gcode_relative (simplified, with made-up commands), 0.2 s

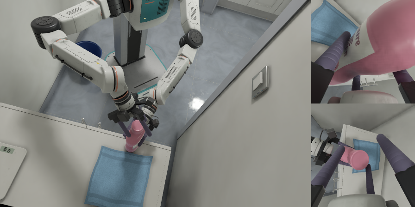R 717 -448 262, 62 17 -77, 74 20 64, 90. L 695 -474 96, 45 -88 -16, -38 -35 86, 85. Camera 897 -626 1046, -28 33 -90, 53 84 14

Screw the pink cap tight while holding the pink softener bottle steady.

T1 G91 G1 X-0.3 Y0.0 Z-0.5 A-0.1 B0.5 C0.0 S94.2
T2 G91 G1 X0.0 Y0.0 Z0.0 A0.0 B0.0 C0.0 S76.0
